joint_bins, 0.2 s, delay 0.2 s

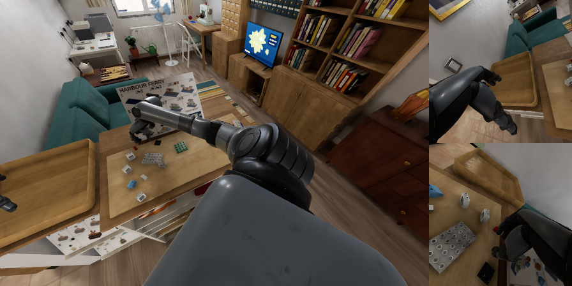R joints 34 37 -20 71 64 -63 -32, 676 -281 73, -1 1 -100, 74 67 0, 30, tips 17 24 123, 26 70 124, 6 70 125, -13 40 67. L joints 48 39 -34 115 35 -100 55, 597 107 312, 0 0 -100, -100 0 0, 96, tips 17 13 122, 29 -106 123, 6 -107 125, -18 -107 121. Torso joints 758. Base. Head -58 51. Camera 91 -65 657, 34 -53 -78, -85 -53 0

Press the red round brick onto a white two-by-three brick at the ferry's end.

138 120 124 111 127 132 125 80 128 128 128 128 128 128 128 128 128 128 128 128 128 128 128 128 128 128 128 255 128 128 128 128 128 128 128 128 128 128 128 128 128 128 128 128 128 128
